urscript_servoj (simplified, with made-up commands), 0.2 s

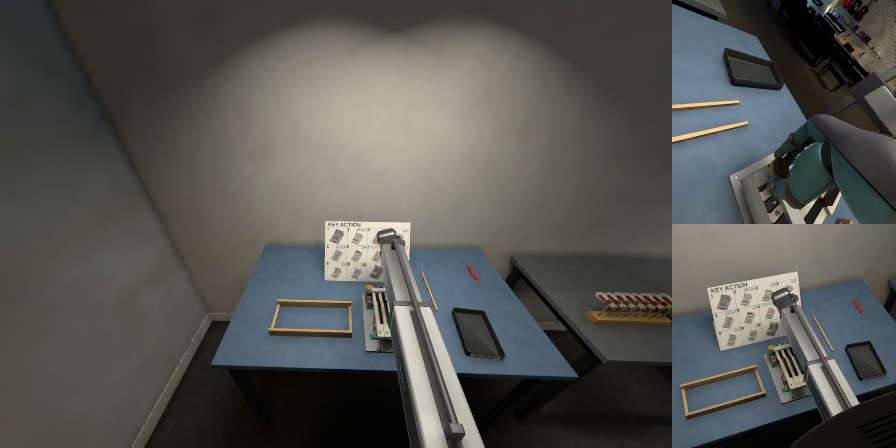R joints 1 86 245 -18 -114 144, 698 -75 113, 6 5 -100, -85 -52 -8, 22, tips 15 27 122, 24 63 123, 6 65 123, -8 31 78, -18 32 70. Torso joints 693. Base. Camera 43 173 872, 83 2 -56, 3 -100 0
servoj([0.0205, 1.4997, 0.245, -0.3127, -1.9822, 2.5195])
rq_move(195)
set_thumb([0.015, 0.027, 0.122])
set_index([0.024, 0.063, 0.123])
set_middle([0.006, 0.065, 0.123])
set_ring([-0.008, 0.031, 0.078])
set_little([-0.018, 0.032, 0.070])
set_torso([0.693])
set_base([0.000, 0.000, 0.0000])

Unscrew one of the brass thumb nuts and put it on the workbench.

servoj([0.0190, 1.4997, 0.245, -0.3164, -1.9795, 2.5122])
rq_move(242)
set_thumb([0.016, 0.044, 0.117])
set_index([0.023, 0.056, 0.121])
set_middle([0.006, 0.058, 0.120])
set_ring([-0.008, 0.030, 0.075])
set_little([-0.017, 0.031, 0.066])
set_base([0.000, 0.000, 0.0001])
